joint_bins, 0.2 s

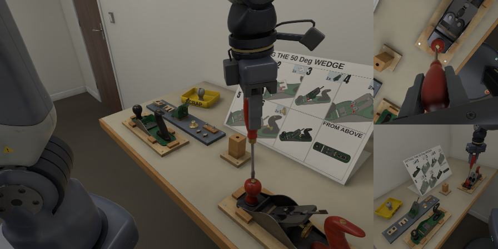R joints 54 12 92 1 70 -167, 296 -311 248, 8 -7 -99, -92 -39 -5, 28. Torso joints 524. Base. Camera -90 -360 464, 77 37 -51, 40 -92 -7

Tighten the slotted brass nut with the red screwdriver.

128 128 128 128 127 128 3 128 128 128 128
